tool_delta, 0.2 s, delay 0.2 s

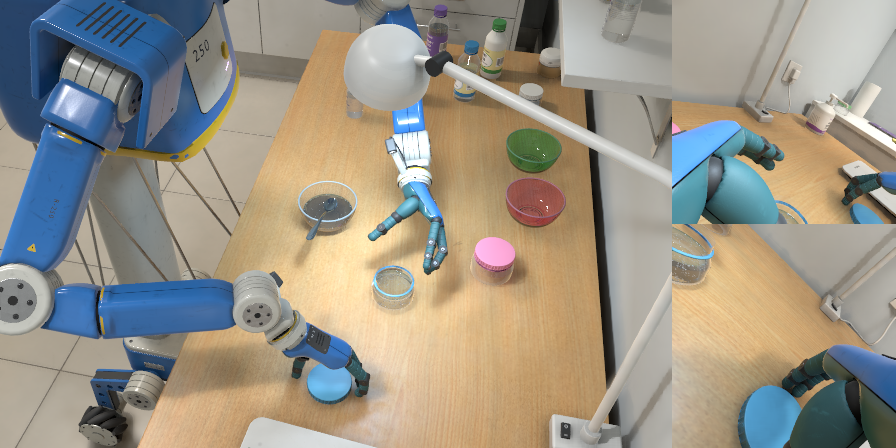R -9 988 616, 0 100 0, 98 0 -22, 93, tips 15 -7 124, 21 101 125, 4 101 125. L 120 906 831, -57 37 -74, -79 0 61, 96, tips 15 12 123, 21 -106 124, 4 -106 125. Camera 1002, 0 71 70, 100 0 0

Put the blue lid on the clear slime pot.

R500500500500500500490t500506500i500495500m500495500 L491500505500501500499t500494501i500504501m500502500
